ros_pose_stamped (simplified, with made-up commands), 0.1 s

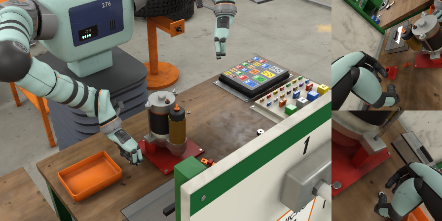R 422 -124 7, 0 0 -100, 98 18 0, 8, tips 15 25 91, 15 54 92, 6 36 62. L 441 197 248, 1 0 -100, -72 70 -1, 9, tips 15 -24 91, 15 -55 92, 6 -37 62. Base. Camera 1133 -520 795, -64 48 -60, 62 79 -3
right_pose: {position: {x: 0.4217, y: -0.1241, z: 0.0074}, orientation: {x: -0.642, y: -0.767, z: 0.000, w: 0.001}}
right_gripper: {position: 0.0078}
right_thumb: {thumb_x: 0.0147, thumb_y: 0.0247, thumb_z: 0.0905}
right_index: {index_x: 0.0145, index_y: 0.0542, index_z: 0.0920}
right_middle: {middle_x: 0.0056, middle_y: 0.0360, middle_z: 0.0619}
left_pose: {position: {x: 0.4408, y: 0.1970, z: 0.2485}, orientation: {x: -0.390, y: 0.921, z: -0.002, w: 0.002}}
left_gripper: {position: 0.0090}
left_thumb: {thumb_x: 0.0150, thumb_y: -0.0241, thumb_z: 0.0910}
left_index: {index_x: 0.0147, index_y: -0.0545, index_z: 0.0919}
left_middle: {middle_x: 0.0057, middle_y: -0.0369, middle_z: 0.0623}
base: {forward: 0.0000, left: 0.0000, turn_left: 0.000}

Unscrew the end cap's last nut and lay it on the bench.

right_pose: {position: {x: 0.4218, y: -0.1252, z: 0.0270}, orientation: {x: -0.635, y: -0.773, z: 0.001, w: 0.001}}
right_gripper: {position: 0.0083}
right_thumb: {thumb_x: 0.0148, thumb_y: 0.0247, thumb_z: 0.0905}
right_index: {index_x: 0.0145, index_y: 0.0542, index_z: 0.0919}
right_middle: {middle_x: 0.0056, middle_y: 0.0361, middle_z: 0.0621}
left_pose: {position: {x: 0.4360, y: 0.1604, z: 0.2389}, orientation: {x: -0.300, y: 0.954, z: -0.003, w: 0.001}}
left_gripper: {position: 0.0073}
left_thumb: {thumb_x: 0.0153, thumb_y: -0.0250, thumb_z: 0.0910}
left_index: {index_x: 0.0146, index_y: -0.0528, index_z: 0.0919}
left_middle: {middle_x: 0.0057, middle_y: -0.0369, middle_z: 0.0617}
base: {forward: 0.0000, left: 0.0001, turn_left: 0.000}
